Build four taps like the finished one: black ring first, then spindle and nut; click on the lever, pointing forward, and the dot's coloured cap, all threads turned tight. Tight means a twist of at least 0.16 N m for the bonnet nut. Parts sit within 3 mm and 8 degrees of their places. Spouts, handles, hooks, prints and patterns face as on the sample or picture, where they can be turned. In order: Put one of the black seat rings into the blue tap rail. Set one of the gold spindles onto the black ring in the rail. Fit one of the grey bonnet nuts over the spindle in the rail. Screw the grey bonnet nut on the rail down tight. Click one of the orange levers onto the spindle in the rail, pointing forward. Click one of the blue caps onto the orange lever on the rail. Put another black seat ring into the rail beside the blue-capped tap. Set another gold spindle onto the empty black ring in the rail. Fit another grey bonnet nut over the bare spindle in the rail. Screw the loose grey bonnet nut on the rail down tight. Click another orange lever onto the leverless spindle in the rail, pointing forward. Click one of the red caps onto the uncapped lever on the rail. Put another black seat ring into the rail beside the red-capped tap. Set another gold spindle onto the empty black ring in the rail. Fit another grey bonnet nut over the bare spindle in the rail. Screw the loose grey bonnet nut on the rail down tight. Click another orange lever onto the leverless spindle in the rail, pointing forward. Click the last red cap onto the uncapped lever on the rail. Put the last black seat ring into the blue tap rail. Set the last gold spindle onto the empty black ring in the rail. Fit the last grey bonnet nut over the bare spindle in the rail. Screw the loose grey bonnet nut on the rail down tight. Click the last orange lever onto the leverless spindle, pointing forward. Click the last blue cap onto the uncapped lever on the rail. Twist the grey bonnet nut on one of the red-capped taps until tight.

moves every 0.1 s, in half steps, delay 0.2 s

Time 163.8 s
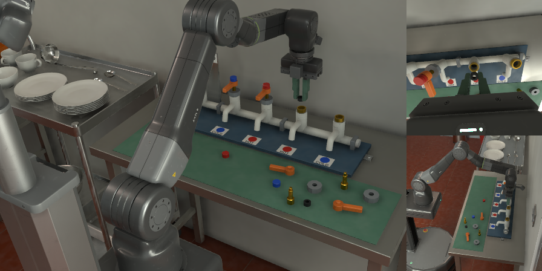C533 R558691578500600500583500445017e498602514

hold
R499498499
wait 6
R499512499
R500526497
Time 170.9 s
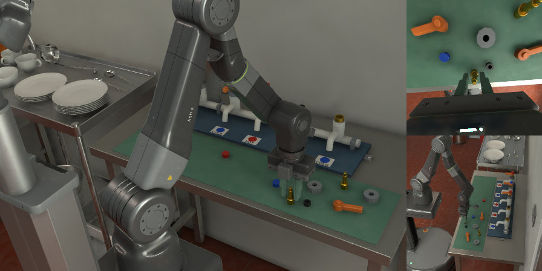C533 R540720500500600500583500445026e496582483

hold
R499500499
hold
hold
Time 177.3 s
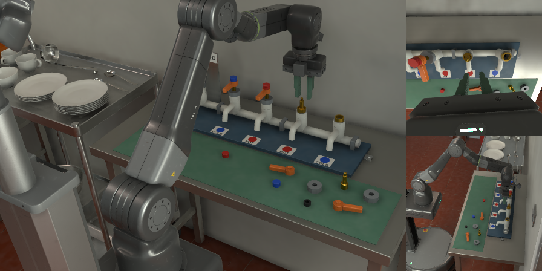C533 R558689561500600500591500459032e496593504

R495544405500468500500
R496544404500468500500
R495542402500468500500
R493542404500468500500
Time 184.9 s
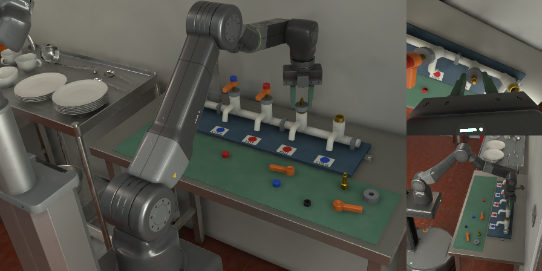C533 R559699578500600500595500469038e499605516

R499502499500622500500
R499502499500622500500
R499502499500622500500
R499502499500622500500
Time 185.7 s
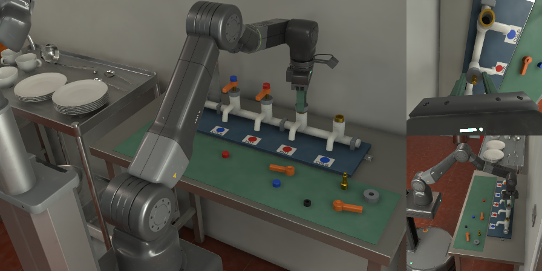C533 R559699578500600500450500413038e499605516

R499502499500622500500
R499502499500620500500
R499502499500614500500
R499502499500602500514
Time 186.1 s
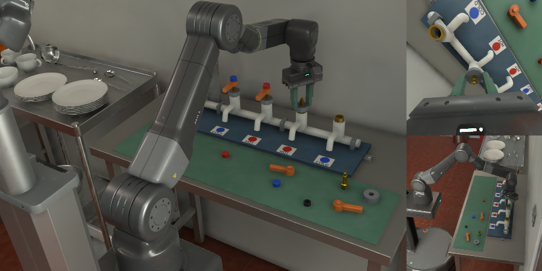C533 R559699578500600500401500483038e499605516

R499502499500570500500
R499502499500538500500
R499502499500516500500
hold
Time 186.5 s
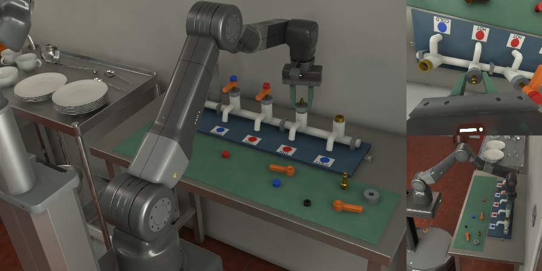C533 R559699578500600500406500535038e499605516

hold
hold
hold
hold
R499500499500460500500
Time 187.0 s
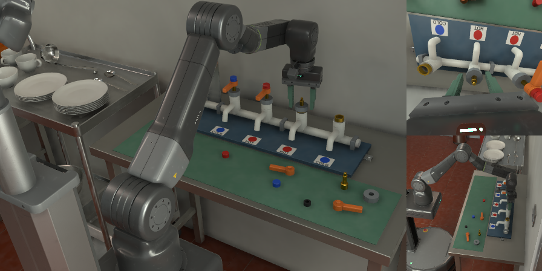C533 R559700578500600500407500537052e499605516

R499502499500420500500
R499502499500396500500
R499500499500386500500
R499498499500380500500
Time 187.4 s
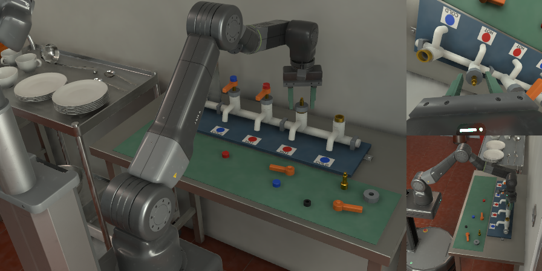C533 R559700578500600500401500490052e499606516

R499498499500378500500
R499498499500378500500
R499498499500380500500
R499498499500380500500
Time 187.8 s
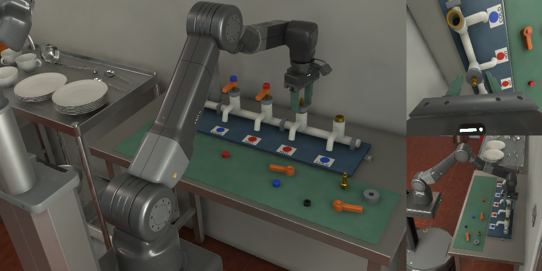C533 R559700578500600500455500411052e499606516

R500498497501380501500
R500498497501378501500
R499498499500378500500
R497498500500380500500
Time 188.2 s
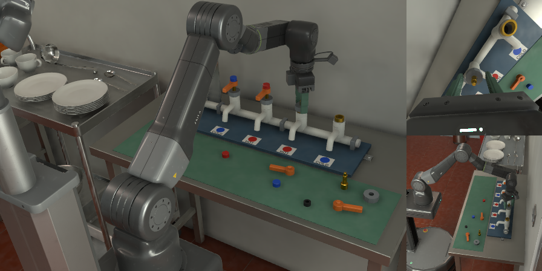C533 R559700578500600500530500405052e499605516

R499498499500380500500
R500498497500380500500
R499498499500380500500
R499498499500378500500
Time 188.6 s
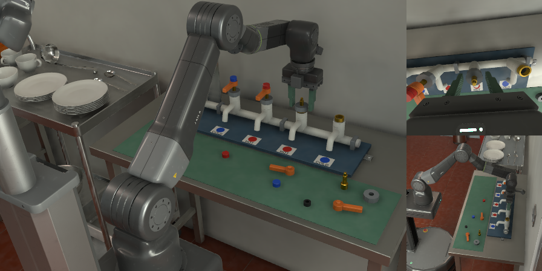C533 R559700578500600500593500463052e499606516

R499500499500378500500
R499500499500380500500
R499498499500380500500
R499498499501380499500
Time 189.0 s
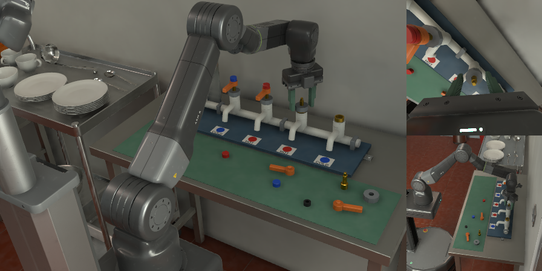C533 R559700578500600500587500549052e499606517

R499498499503380500500
R499498499500378500500
R499498499500380500500
R499498499500386500500
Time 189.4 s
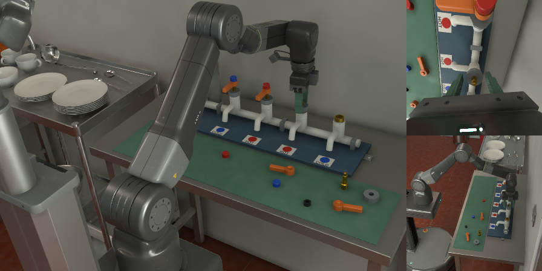C533 R559700578500600500506500600052e499606516

R499498499500400500481
R499498499500432500500
R499500499500464500500
R500498497500486500500
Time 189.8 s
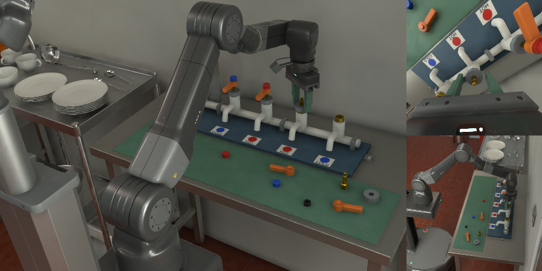C533 R559700578500600500449500586052e499606517

hold
R499498499
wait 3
R499498499500540500500
R499498499500580500500
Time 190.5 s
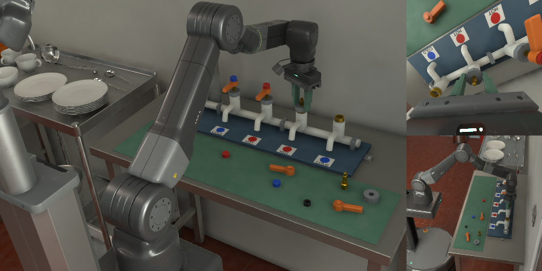C533 R559700578500600499444500583038e499606517

R499498499500604500500
R499498499500614500500
R499498499500620500500
R499498499500622500500
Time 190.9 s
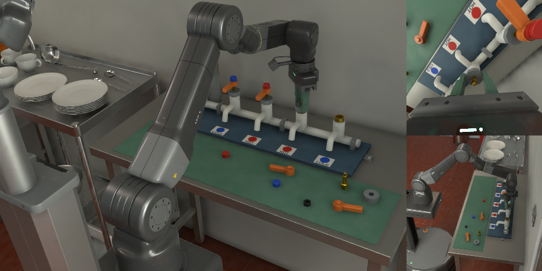C533 R559700578500600500499500600038e499606516

R499498499500622500500
R499498499500620500500
R499498499499620499500
R499498499500622500500
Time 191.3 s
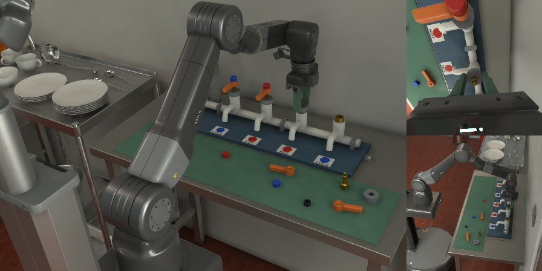C533 R559700578500600500577500563038e499606516

R499498499500622500500
R499498499500620500500
R499498499500620500500
R499498499500622500500
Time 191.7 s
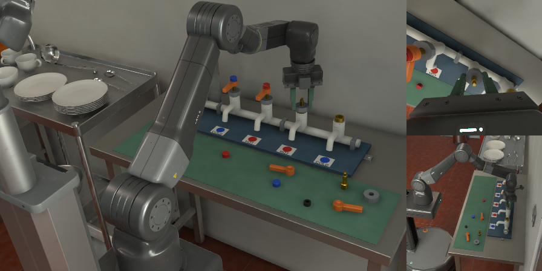C533 R559700578500600500598500480038e499606516

R499498499500622500500
R499498499500620500500
R499498499500620500500
R499498499500622500500
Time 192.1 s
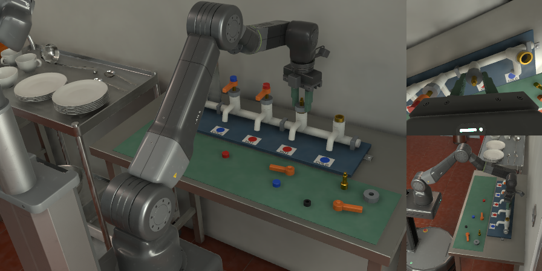C533 R559700578500600500546500411038e499606516

R499498499500622500500
R499498499500620500500
R499498499500620500500
R499498499499622501500
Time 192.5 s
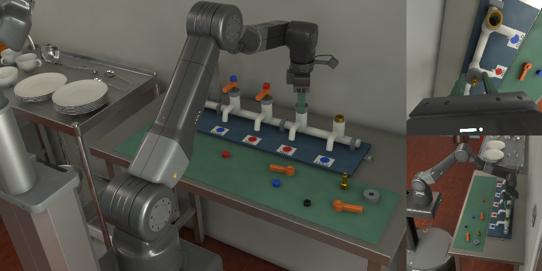C533 R559701578500600500460500408038e499605516

R499498499499622501500
R499498499500620500500
R499498499500614500500
R499498499500600500514
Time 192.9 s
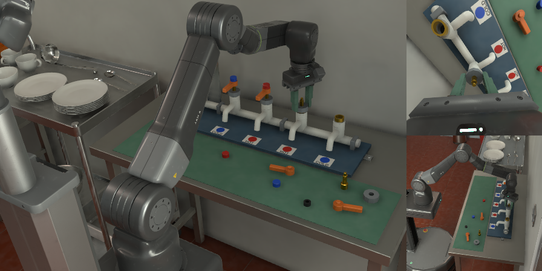C533 R559701578500600500404500473038e499606517

R499498499500568500500
R499498499500536500500
R499498499500514500500
hold
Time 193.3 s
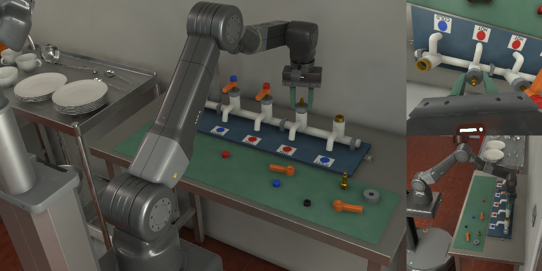C533 R559701578500600500406500534052e499606517

hold
hold
hold
R499498499500462500500
R499498499500420500500
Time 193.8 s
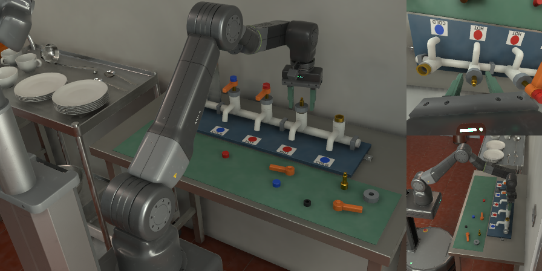C533 R559701578500600500407500537052e499606517

R499498499500394500500
R499498499500386500500
R499498499500382500500
R500498497501380501500
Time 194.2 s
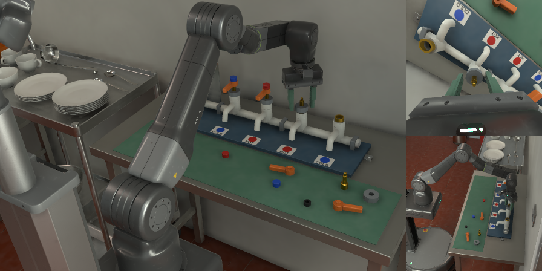C533 R559700578500600499405500468052e499606517

R500498497501380501500
R499498499500380500500
R497498500500380500500
R499498499500380500500
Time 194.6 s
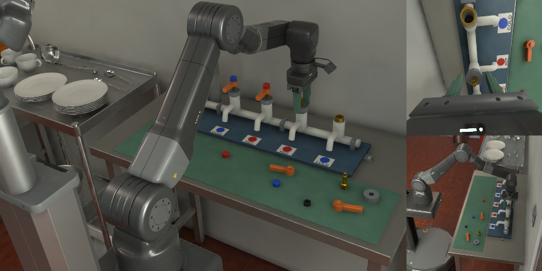C533 R559700578500600500464500407052e499606517

R500498497500380500500
R499498499500380500500
R499498499500380500500
R499500499500380500500
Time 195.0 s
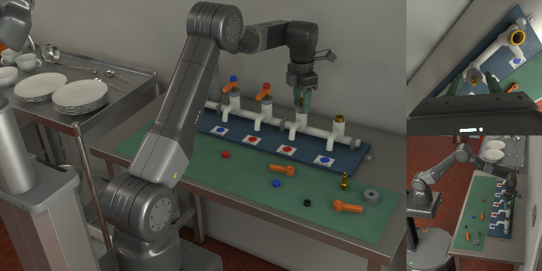C533 R559700578500600500549500413052e499606517

R499500499500380500500
R499498499501380501500
R499498499501380501500
R499498499500380500500
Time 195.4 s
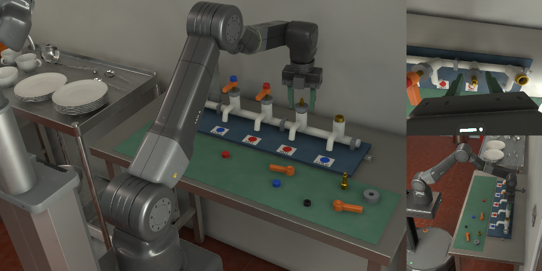C533 R559701578500600500599500483052e499606516

R499498499500380500500
R499498499500380500500
R499498499501380499500
R499498499501380499500
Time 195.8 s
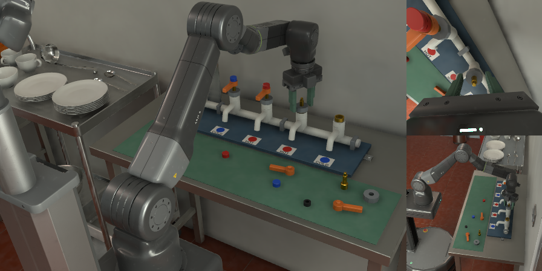C533 R559700578499600500576501565052e499606517

R499498499500380500500
R499498499500380500500
R499500499500386500500
R499498499500400500481
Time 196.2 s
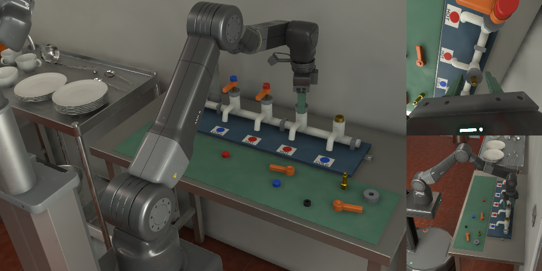C533 R559700578500600500498500600052e499606517

R499498499500432500500
R499498499500464500500
R499498499500486500500
R499498499
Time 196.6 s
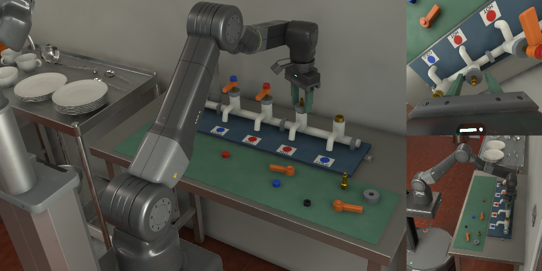C533 R559700578500600499448501585039e499606517

hold
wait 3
R499498499500540500500
R499498499500580500500
R499498499500604500500
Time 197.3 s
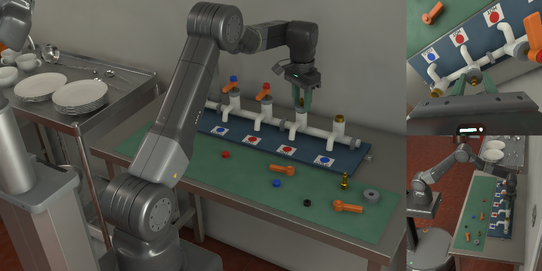C533 R559700578500600499449500586039e499606517

R499498499500614500500
R499498499500620500500
R499498499500620500500
R499498499500620500500
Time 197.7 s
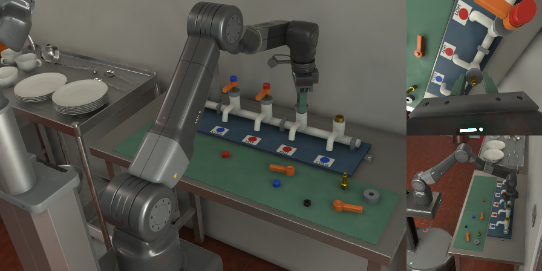C533 R559701578499600500524500597039e499606517

R499498499499620499500
R499498499499620499500
R499498499500620500500
R499498499500622500500
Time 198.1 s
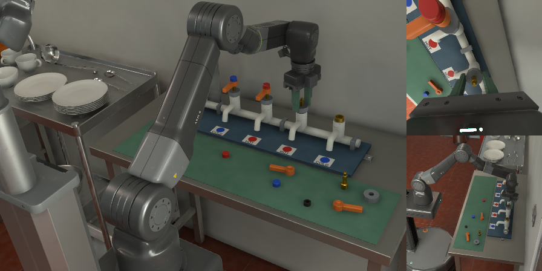C533 R559701578500600500590500543039e499606517

R499498499500622500500
R499498499500620500500
R499498499500620500500
R499498499500620500500
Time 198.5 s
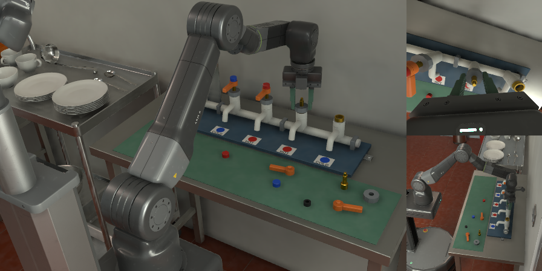C533 R559701578500600500590500457039e499606517

R499498499500620500500
R499498499500620500500
R499498499499620499500
R499498499499620499500
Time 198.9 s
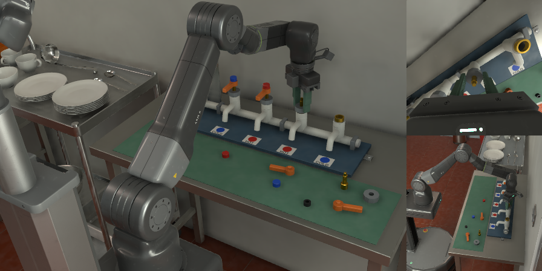C533 R559701578500600500514500401039e499606516

R499498499500620500500
R499498499500620500500
R499498499500622500500
R499498499500622500500
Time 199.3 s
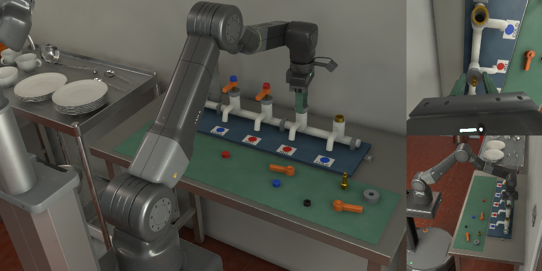C533 R559701578500600500441500419039e499606516

R499498499500618500500
R499498499500612500500
R499498499500602500513
R499498499500570500500
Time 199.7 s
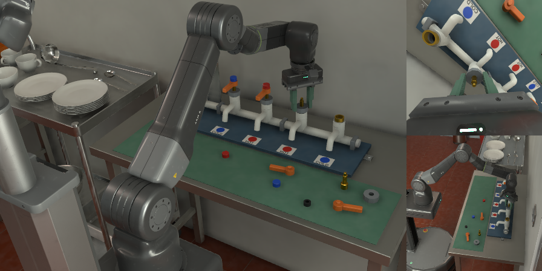C533 R559701578500600500400500503039e499606517

R499498499500536500500
hold
hold
R499498499500500500500
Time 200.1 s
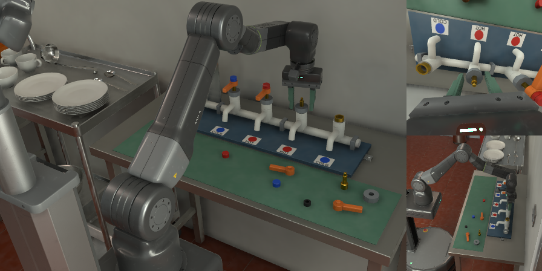C533 R559701578500600500407500537052e499606517

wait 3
R499498499500464500500
R499498499500426500500
R499500499500404500500
R499500499500394500500
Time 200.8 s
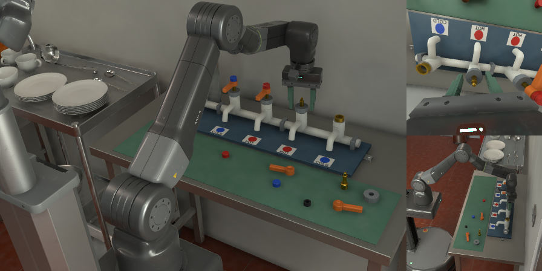C533 R559701578500600500401500512052e499606517

R499498499500390500500
R499498499500390500500
R500498497500390500500
R500498497501390501500
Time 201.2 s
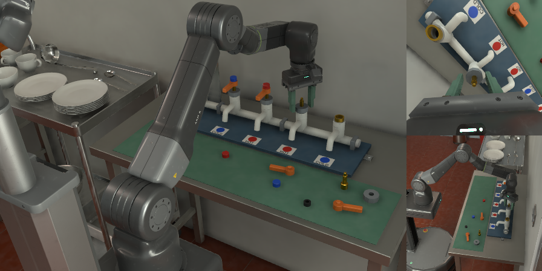C533 R559701578500600500416500446052e499606517

R499498499501390501500
R499498499500390500500
R499498499500388500500
R499498499500388500500
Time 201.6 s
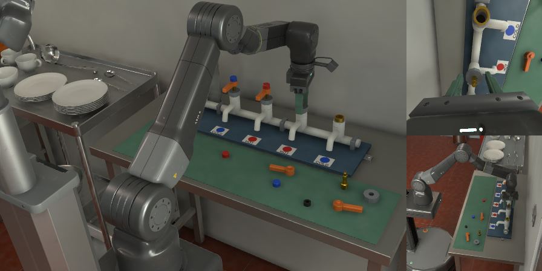C533 R559701578500600500481500402052e499606517

R499498499500390500500
R499498499500390500500
R499498499500390500500
R499500499500390500500
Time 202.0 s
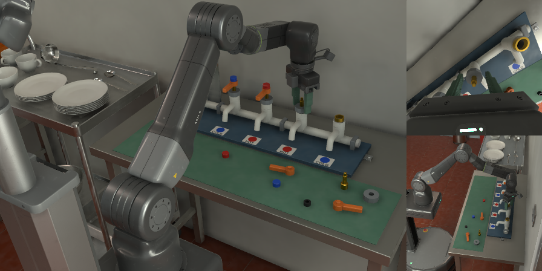C533 R559701578500600500559500419052e499606517

R499500499500390500500
R499498499500390500500
R499498499500390500500
R499498499500390500500
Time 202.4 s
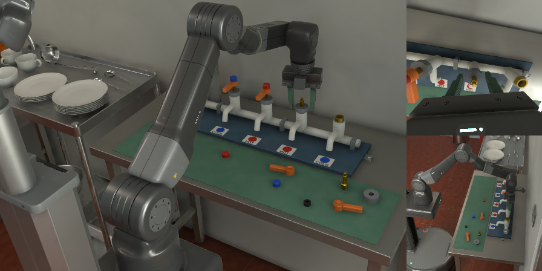C533 R559701578500600500599500487052e499606517

R499498499500396500500
R499498499501408501481
R499498499501436501500
R499498499500466500500
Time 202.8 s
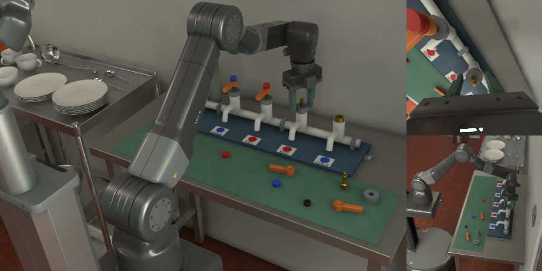C533 R559701578500600500580500560052e499606517

hold
R499498499
R499498499501500499500
hold
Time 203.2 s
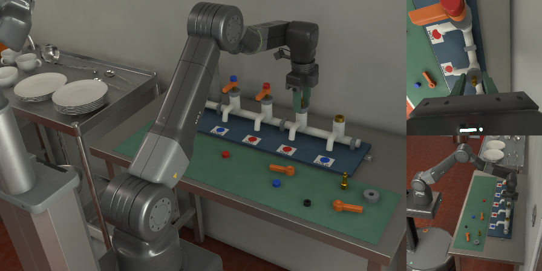C533 R559701578500600500564500577039e499606517

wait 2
R499498499500528500500
R499498499500558500500
R499498499500584500500
R499498499500600500500
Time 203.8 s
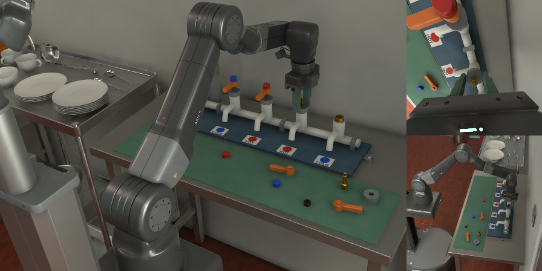C533 R559701578500600500578500562039e499606517

R499498499500608500500
R499498499499608499500
R499498499499596499500
R499498499500584500500
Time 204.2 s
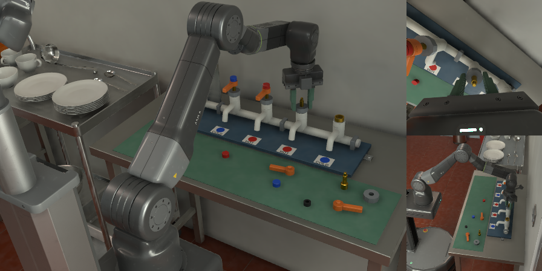C533 R559701578500600500600500491039e499606517

R499498499500572500500
R499498499499562499500
R499498499499544499500
R499498499500528500500
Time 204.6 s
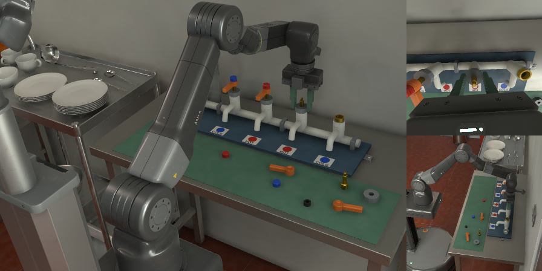C533 R559701578500600500580500441039e499606517

R499498499500520500500
R499498499499520499500
R499498499500498500500
hold
